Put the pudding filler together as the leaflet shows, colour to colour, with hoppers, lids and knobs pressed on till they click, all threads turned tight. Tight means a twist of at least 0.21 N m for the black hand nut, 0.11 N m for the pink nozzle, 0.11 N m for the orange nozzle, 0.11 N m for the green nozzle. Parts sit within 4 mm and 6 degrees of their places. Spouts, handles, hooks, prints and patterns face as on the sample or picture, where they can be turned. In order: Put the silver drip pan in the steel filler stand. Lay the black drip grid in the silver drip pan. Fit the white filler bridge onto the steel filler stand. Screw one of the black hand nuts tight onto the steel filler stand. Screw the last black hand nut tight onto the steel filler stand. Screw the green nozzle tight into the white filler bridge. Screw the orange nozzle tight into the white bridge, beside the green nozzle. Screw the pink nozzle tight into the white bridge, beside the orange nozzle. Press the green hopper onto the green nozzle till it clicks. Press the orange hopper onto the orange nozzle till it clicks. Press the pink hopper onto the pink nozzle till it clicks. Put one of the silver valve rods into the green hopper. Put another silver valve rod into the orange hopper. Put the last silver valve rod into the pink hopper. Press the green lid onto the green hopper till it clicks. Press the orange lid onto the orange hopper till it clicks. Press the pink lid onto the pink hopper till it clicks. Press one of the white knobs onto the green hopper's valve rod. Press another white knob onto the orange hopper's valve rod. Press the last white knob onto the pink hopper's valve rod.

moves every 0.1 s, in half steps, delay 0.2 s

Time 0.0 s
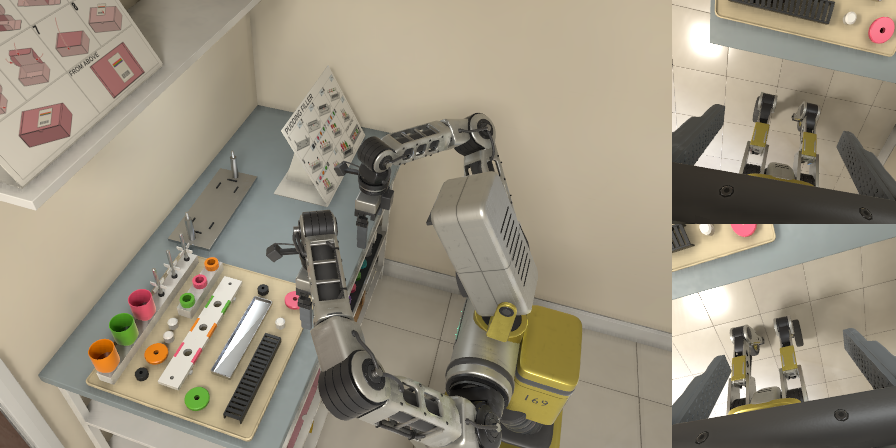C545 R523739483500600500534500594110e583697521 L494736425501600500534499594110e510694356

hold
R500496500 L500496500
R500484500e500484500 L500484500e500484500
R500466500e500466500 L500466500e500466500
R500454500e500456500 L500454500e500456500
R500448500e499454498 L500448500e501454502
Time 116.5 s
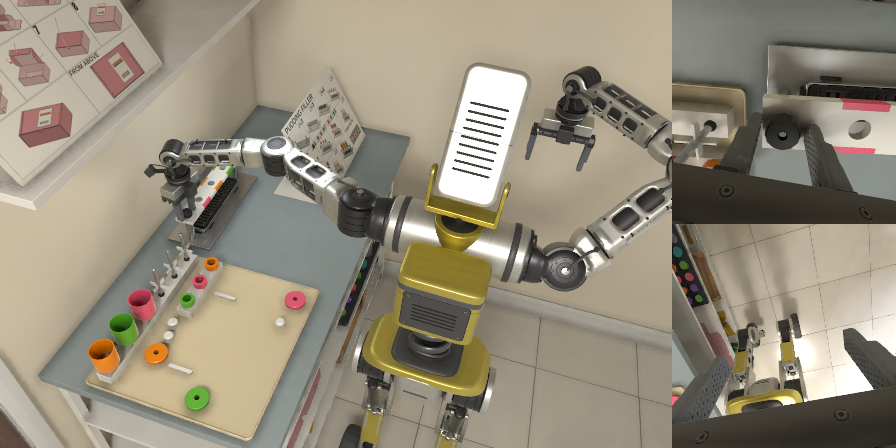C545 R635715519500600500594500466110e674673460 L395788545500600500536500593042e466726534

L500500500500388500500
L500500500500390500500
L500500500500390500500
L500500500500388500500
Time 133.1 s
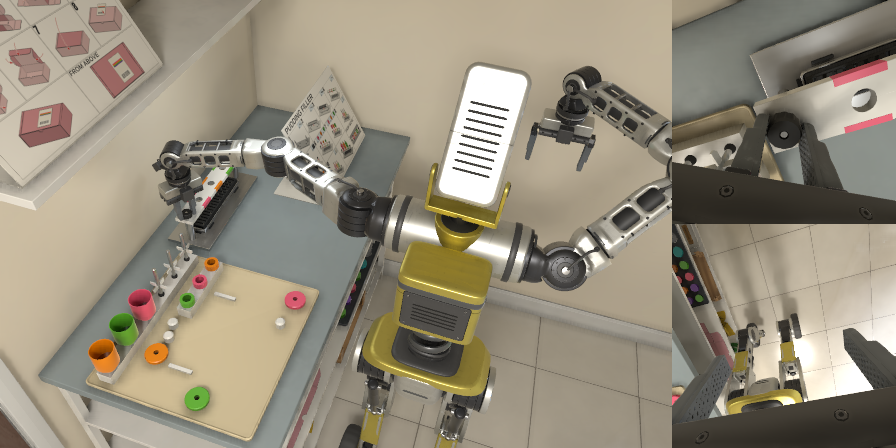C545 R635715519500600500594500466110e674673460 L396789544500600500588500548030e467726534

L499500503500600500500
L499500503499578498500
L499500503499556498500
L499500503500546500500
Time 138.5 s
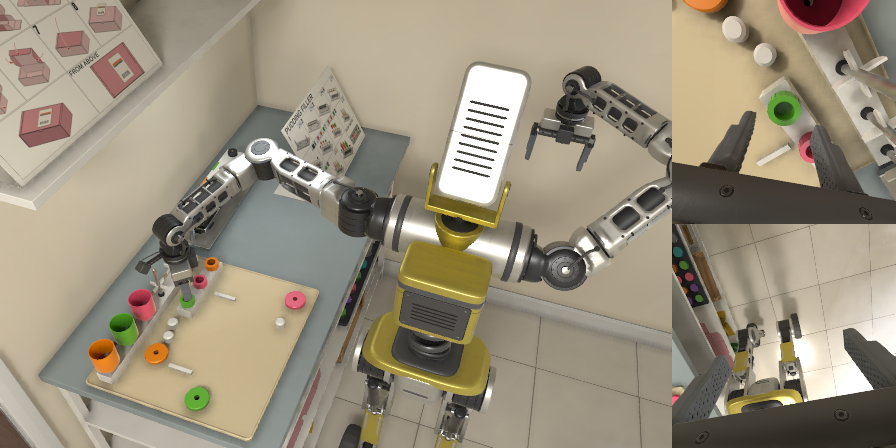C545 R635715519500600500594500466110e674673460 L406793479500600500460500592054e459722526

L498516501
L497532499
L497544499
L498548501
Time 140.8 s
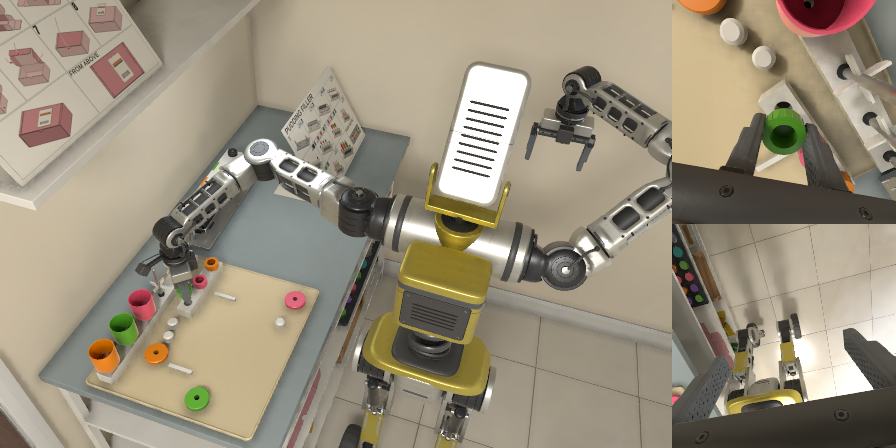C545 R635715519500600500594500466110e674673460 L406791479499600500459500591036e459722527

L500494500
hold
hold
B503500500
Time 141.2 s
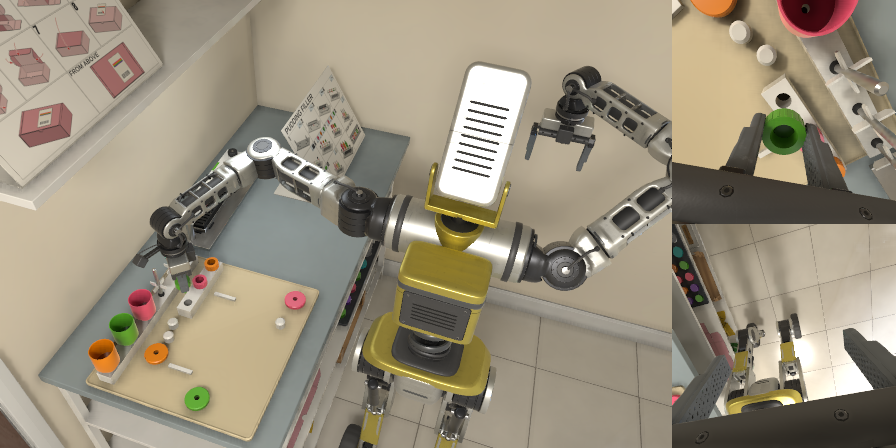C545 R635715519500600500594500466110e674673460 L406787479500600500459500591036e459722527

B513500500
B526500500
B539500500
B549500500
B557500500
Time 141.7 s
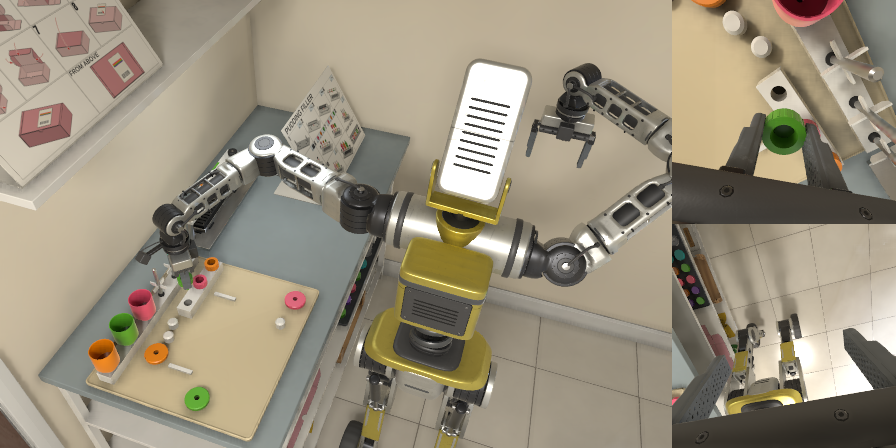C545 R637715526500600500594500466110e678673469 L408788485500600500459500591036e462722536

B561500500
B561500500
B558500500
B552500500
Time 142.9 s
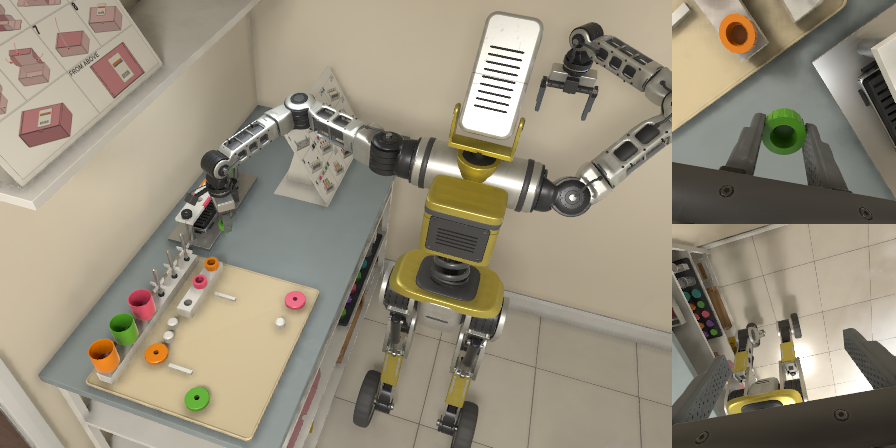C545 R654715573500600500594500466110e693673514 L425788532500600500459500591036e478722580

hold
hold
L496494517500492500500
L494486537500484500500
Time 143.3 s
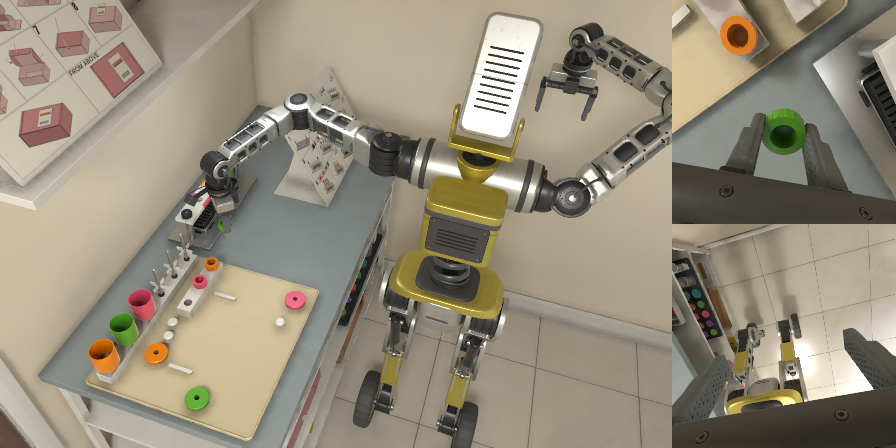C545 R654715573500600500594500466110e693673514 L425788532500600500459500591036e478722580

L491480558500476500500
L488474572500468500500
L485472580500464500500
L484472582500464500500
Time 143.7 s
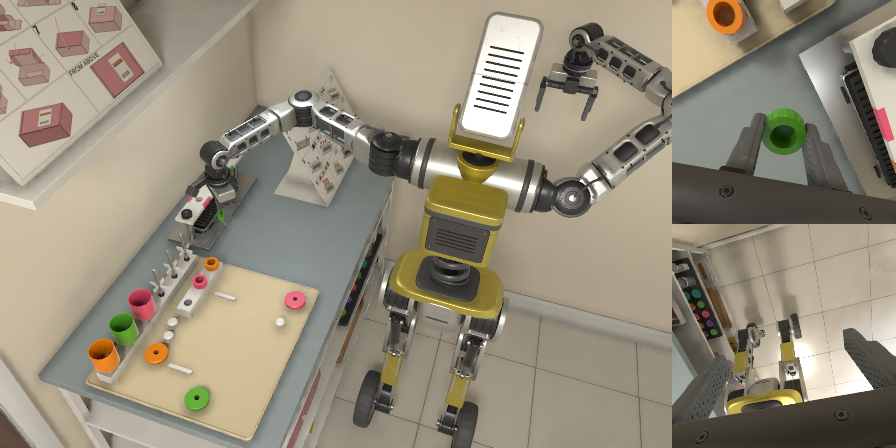C545 R654715573500600500594500466110e693673514 L423783544500600500444500583036e482721585

L483472580500464500500
L485472580500464500500
L486476581502464499500
L485478584501464502500
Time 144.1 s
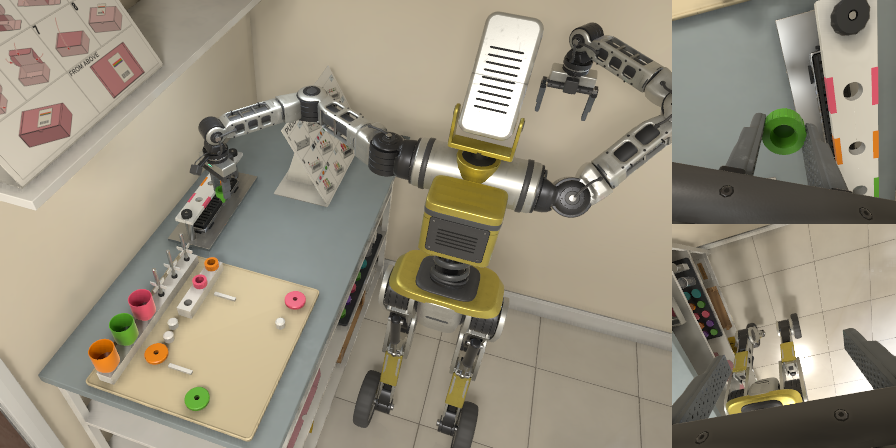C545 R654715573500600500594500466110e693673514 L420778560500600500426500567036e486721588

L485482584501464502500
L485484584500464500500
L485486584502462499500
L483490585501462502500
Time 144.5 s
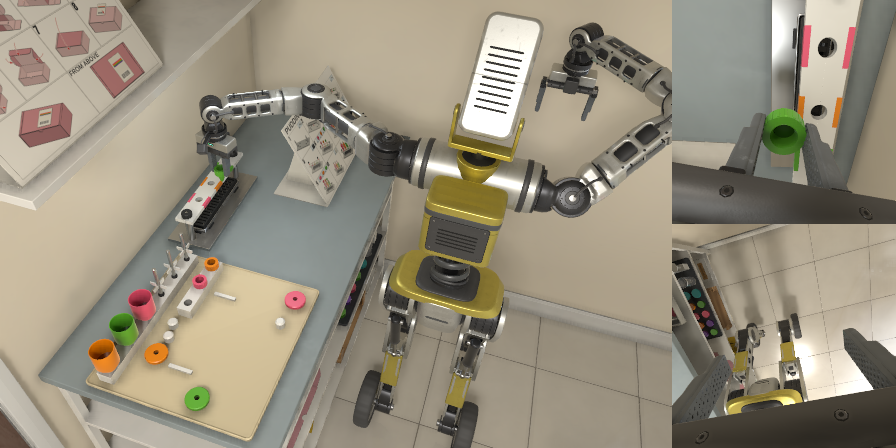C545 R654715573500600500594500466110e693673514 L417773580500600500409500542036e488720590

L484496582501464502500
L485502575501468502500
L488516550502478499500
L495528524502490499500
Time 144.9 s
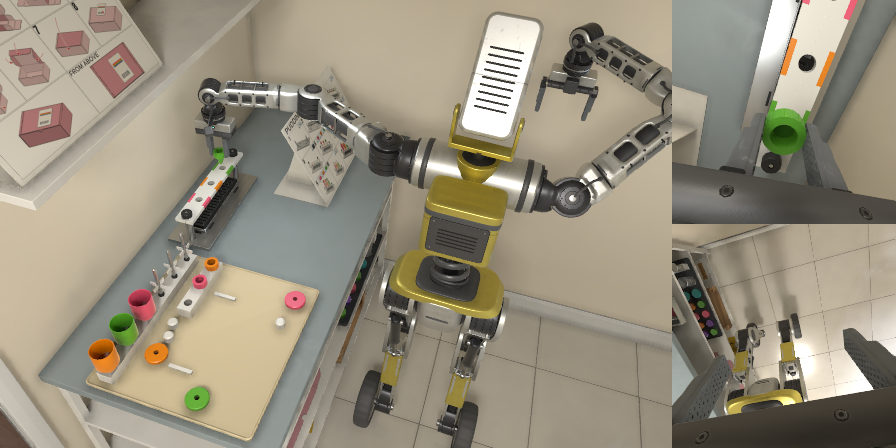C545 R654715573500600500594500466110e693673514 L414772596500600499402500519036e486719588

L498520505
L501506502
hold
hold
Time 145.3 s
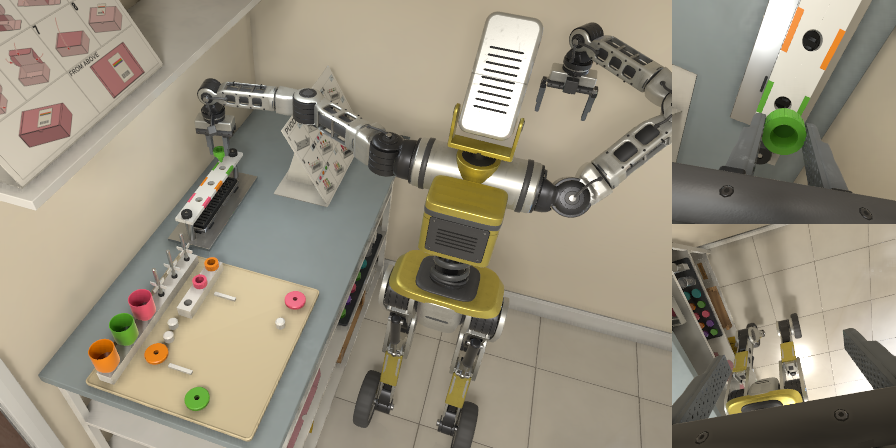C545 R654715573500600500594500466110e694673514 L413776601500600500401500512036e483721586

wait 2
L500502500500492500500
L500506500500482500500
L499508498500474500500
L499510498500468500500
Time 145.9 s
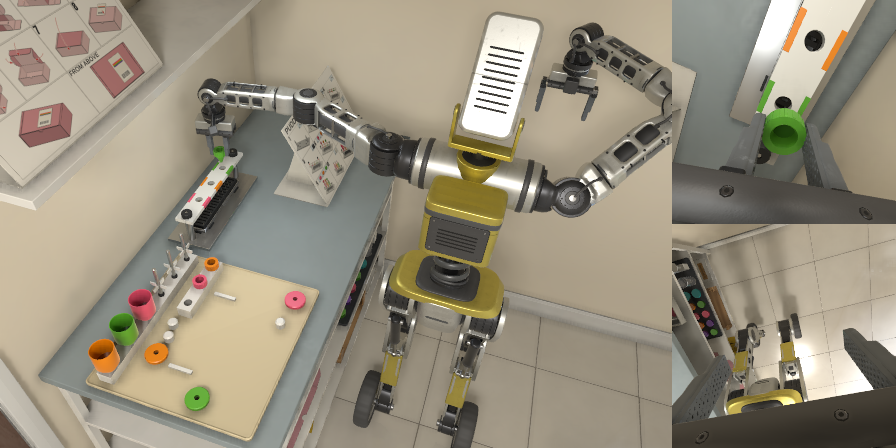C545 R654715573500600500594500466110e693673514 L413776601500600500400500506036e483721586

L502510499500466500500
L502510499500466500500
L500512500500470500500
L500514500500476500500
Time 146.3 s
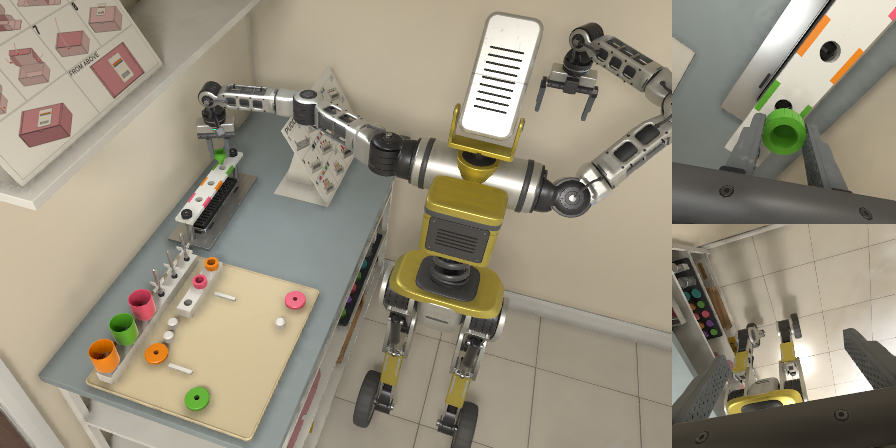C545 R654715573500600500594500466110e693673514 L413778601500600500402500481036e483723586

L500524500500484500500e502504499
L500532500
L500530500
L500524500
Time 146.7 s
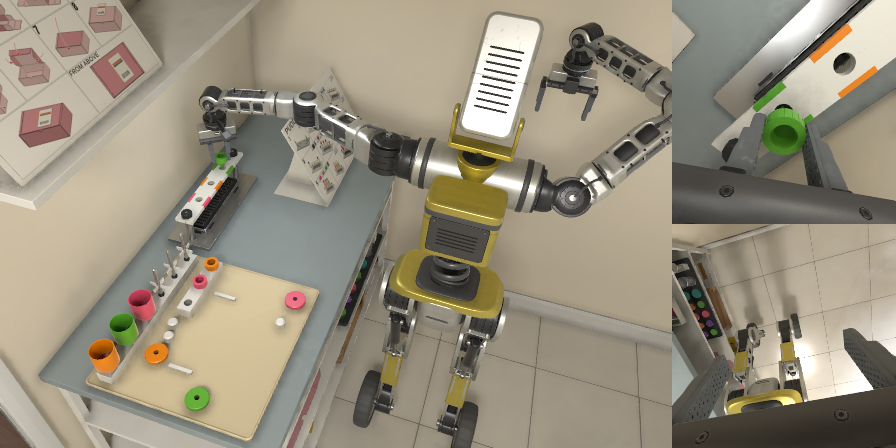C545 R654715573500600500594500466110e694673514 L413784601500600500405500469036e483724586

L500514500
hold
hold
L498502501500546500500
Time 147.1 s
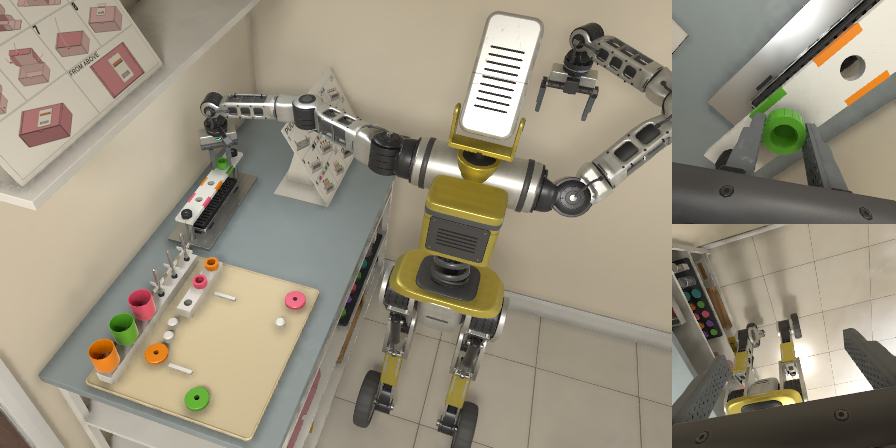C545 R654715573500600500594500466110e694673514 L413787601500600500405500469036e483726585

L498502501500590500500
L498502501500608500500
L498502501500610500500e500496500
L498502501500610500500
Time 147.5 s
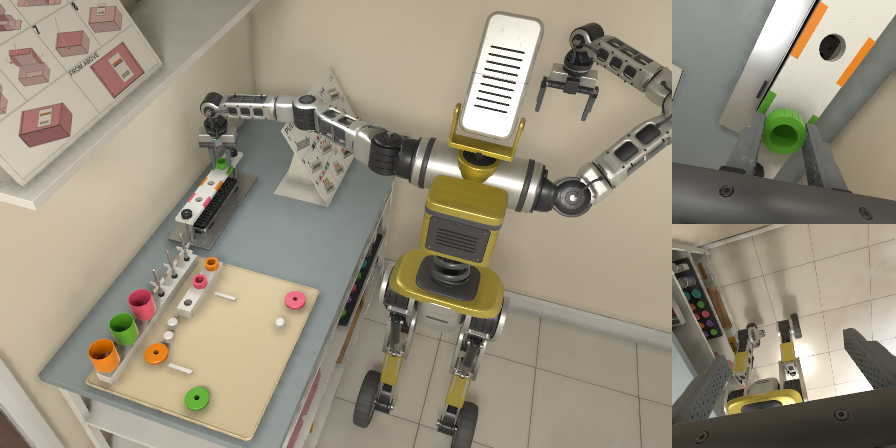C545 R654715573500600500594500466110e694673514 L413787601500600500402500521036e483726585

L498502501500610500500
L498502501500610500500
L498502501500610500500
L498502501500610500500e502494499
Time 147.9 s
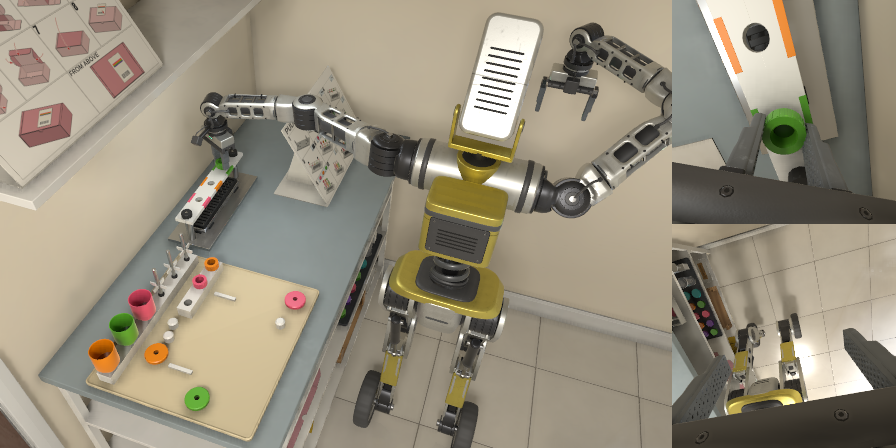C545 R654715573500600500594500466110e693673514 L413787601500600500448500585036e483726586

L498502501500610500500
L498502501500610500500
L498502501500610500500
L498502501500610500500
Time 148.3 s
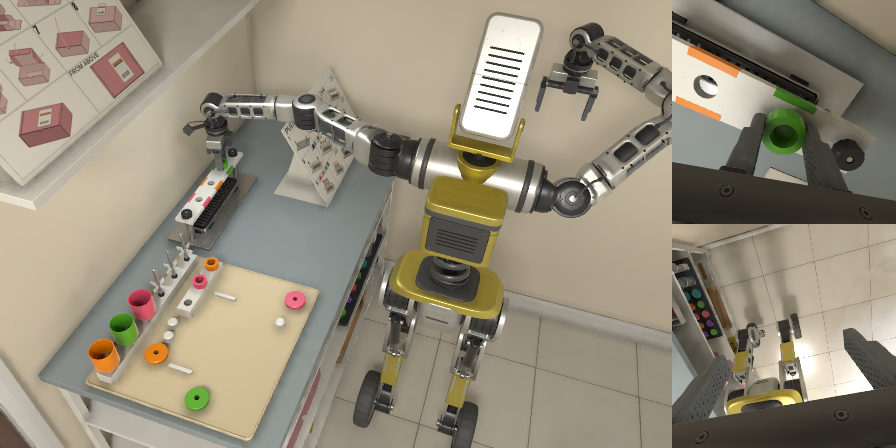C545 R654715573500600500594500466110e693673514 L413787601500600500526500596036e483726586

L498502501500610500500e502496499
L498502501500610500500
L498502501500610500500
L498502501500608500500
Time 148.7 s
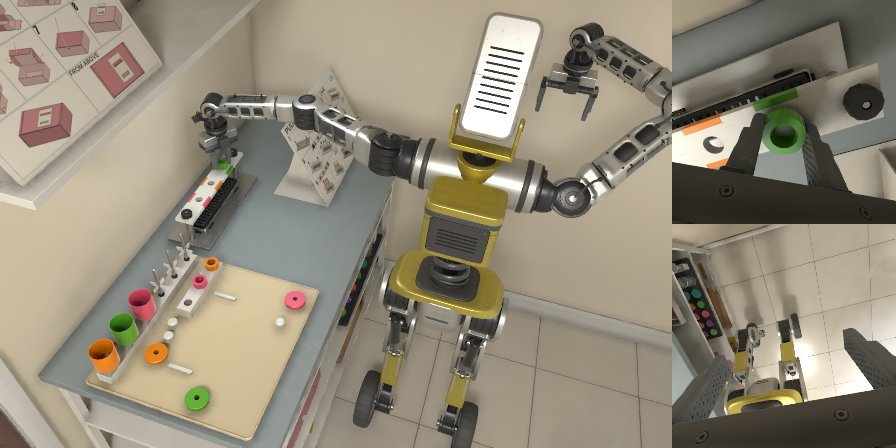C545 R654715573500600500594500466110e693673514 L413787601500600500583500556036e483726586

L498502501500608500500
L498502501500610500500e502496499
L500502500500610500500
L500502500500610500500
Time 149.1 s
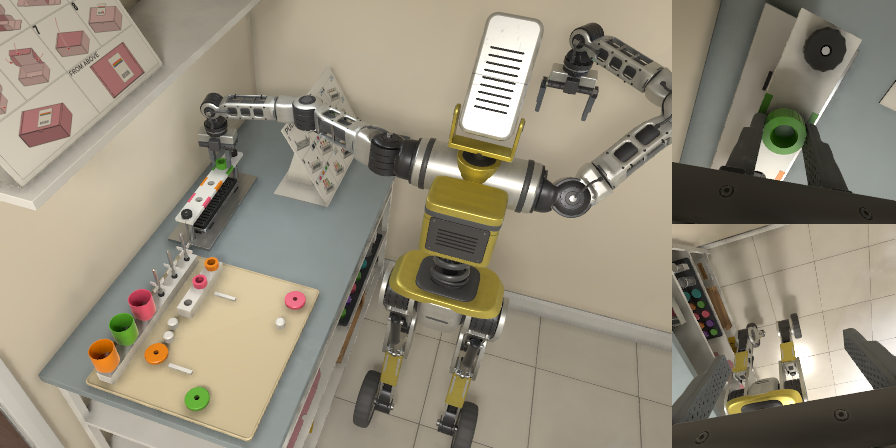C545 R654715573500600500594500466110e693673514 L413787601500600500598500478036e483726586

L498502501500608500500
L498502501500608500500
L498502501500602500512e499498498
L500502500500566500500
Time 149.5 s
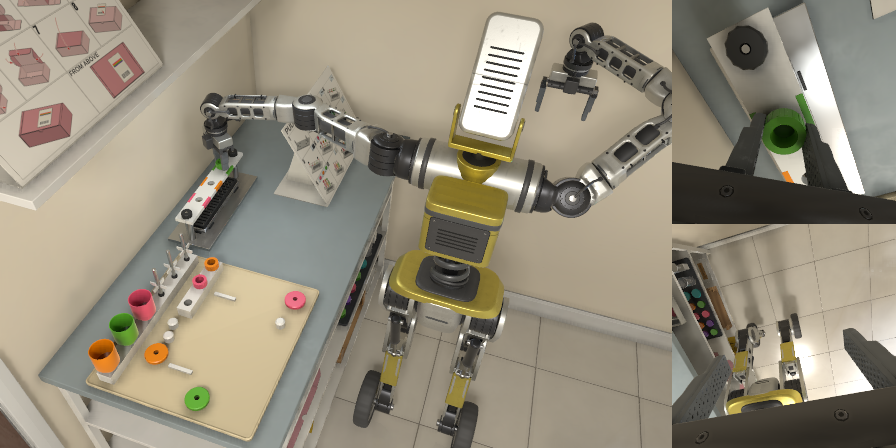C545 R654715573500600500594500466110e693673514 L413787601500600500551500414036e483726586

L500502500500518500500
L500500500500460500500
L500498500500414500500
L500500500498394501500
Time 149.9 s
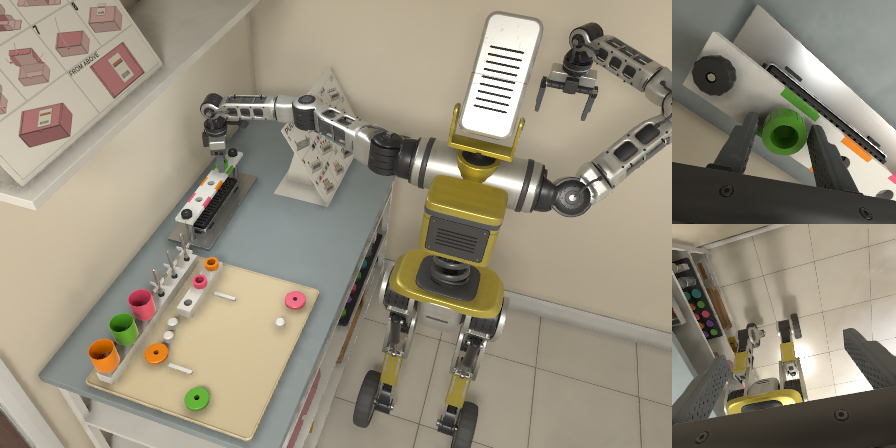C545 R654715573500600500594500466110e694673514 L413788601500600500519500402048e483726586

L501500502500390500500e498498501
L501500502500390500500
L500500500500390500500
L499500498500390500500
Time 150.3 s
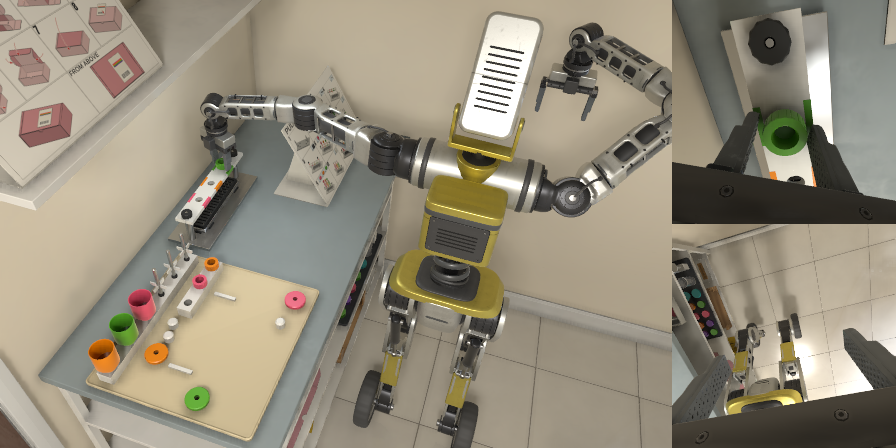C545 R654715573500600500594500466110e694673514 L413787601500600500583500444048e483726586

L500500500500390500500e500494500
L500500500500390500500
L500500500500390500500
L500500500500390500500
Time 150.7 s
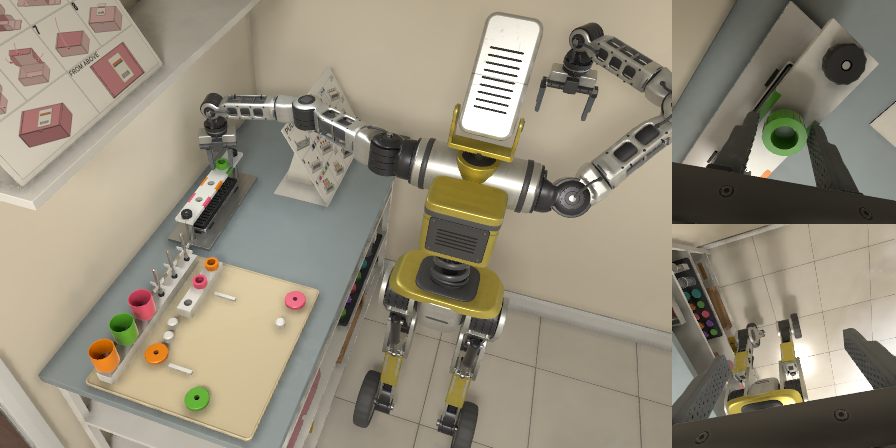C545 R654715573500600500594500466110e693673514 L413788601500600500597500523048e483726586

L500500500500390500500
L500500500500390500500e497496499
L500500500500390500500
L500500500500390500500
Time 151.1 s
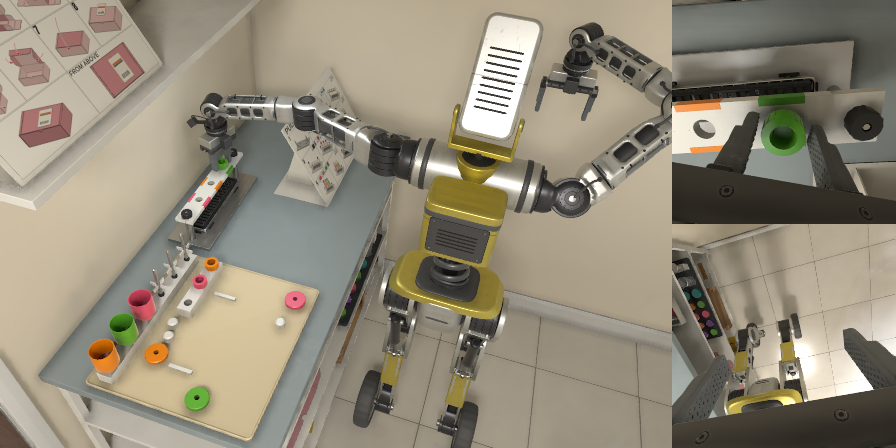C545 R654715573500600500594500466110e693673514 L413787601500600500539500592048e483726585

L500500500500390500500
L500500500500390500500
L500500500500390500500e504494500
L500500500501390502500
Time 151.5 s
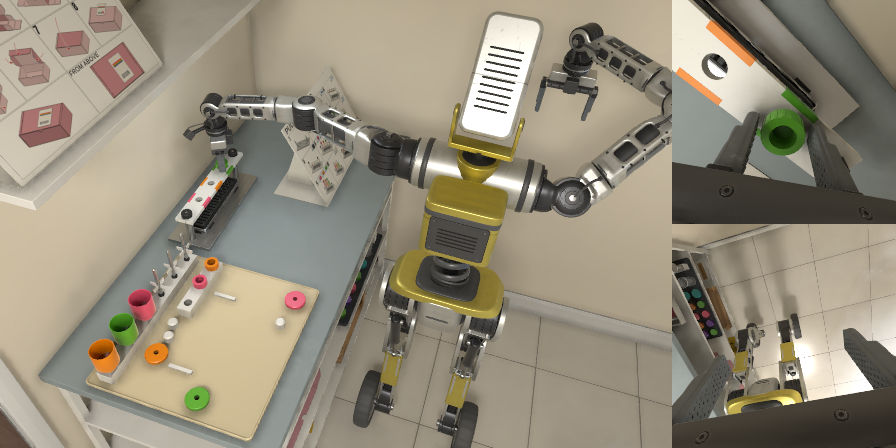C545 R654715573500600500594500466110e693673514 L413787601500600500468500595048e483726585

L500500500500390500500
L500500500500390500500
L500500500500390500500
L500500500500390500500
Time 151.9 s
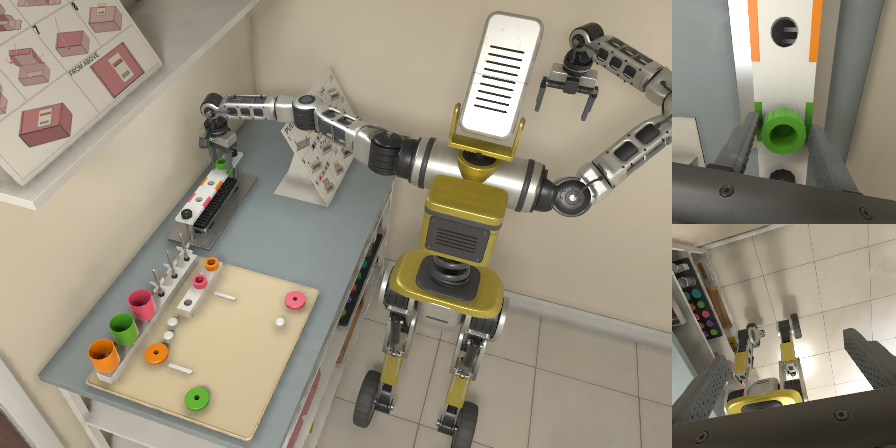C545 R654715573500600500594500466110e694673514 L413787601500600500405500531048e483726585

L500500500500398500460e500496500
L500500500500434500460
L500500500500482500460
L500500500500540500490
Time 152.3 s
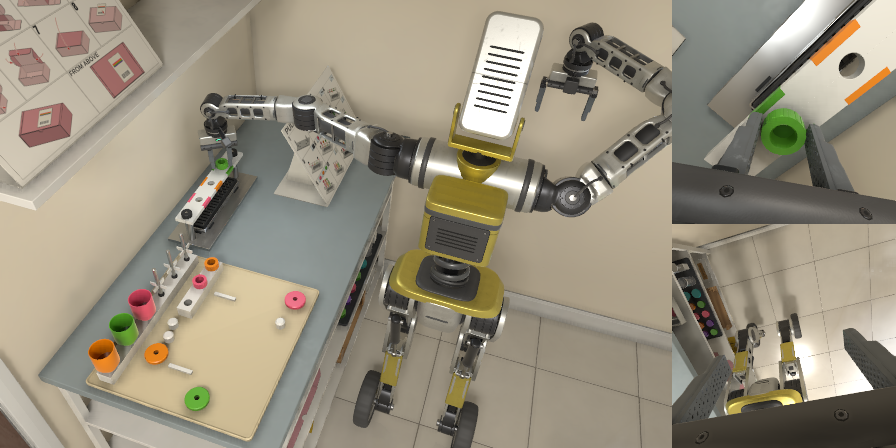C545 R654715573500600500594500466110e694673514 L413787601500600500407500463036e483726586

L500500500500586500490
L500500500500606500490
L498500501500610500500e499498498
L498500501500610500500
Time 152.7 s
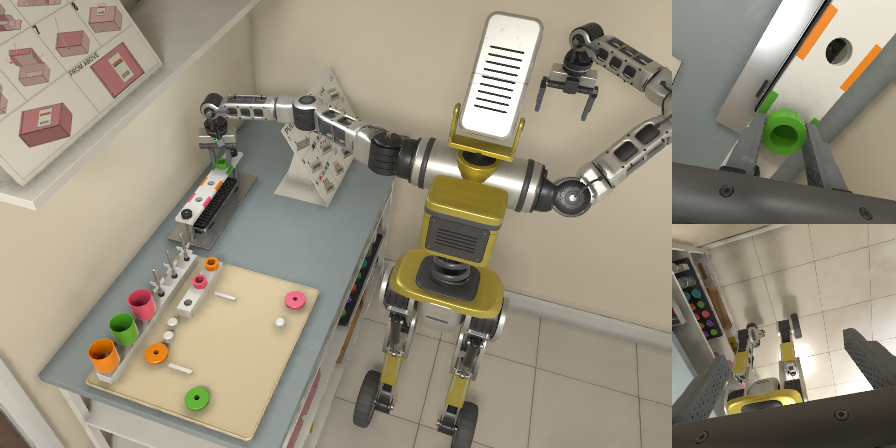C545 R654715573500600500594500466110e694673514 L413787601500600500400500504036e483726586

L498500501500610500500
L498500501500610500500e497496499
L498500501500610500500
L498500501500610500500
